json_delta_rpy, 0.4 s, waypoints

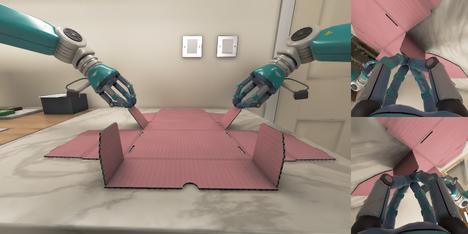R 605 -129 72, -5 70 -71, -5 71 70, 2, tips 0 -5 120, 11 0 123, 0 10 123, -11 0 123. L 580 186 72, 7 -69 -72, -6 72 -70, 3, tips 0 6 120, 11 0 123, 0 -11 123, -11 0 123. Base. Head 6 15. Camera 169 10 145, 96 10 -26, 10 -99 0

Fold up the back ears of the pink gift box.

{"right": {"position": {"x": -3.8, "y": 36.4, "z": 5.4}, "rotation": {"roll": -7.8, "pitch": -0.3, "yaw": 0.3}, "grip": 0.10, "thumb": {"thumb_x": 0.0, "thumb_y": -10.8, "thumb_z": 5.6}, "index": {"index_x": 0.0, "index_y": 0.0, "index_z": 0.9}, "middle": {"middle_x": 0.0, "middle_y": 0.2, "middle_z": 0.0}, "ring": {"ring_x": 1.1, "ring_y": 0.0, "ring_z": 1.0}}, "left": {"position": {"x": 2.0, "y": -36.4, "z": 4.4}, "rotation": {"roll": 7.8, "pitch": 0.9, "yaw": -0.1}, "grip": 0.09, "thumb": {"thumb_x": 0.0, "thumb_y": 8.8, "thumb_z": 4.7}, "index": {"index_x": 0.0, "index_y": 0.0, "index_z": -1.0}, "middle": {"middle_x": 0.0, "middle_y": 0.4, "middle_z": 0.1}, "ring": {"ring_x": -0.4, "ring_y": 0.0, "ring_z": 0.1}}}
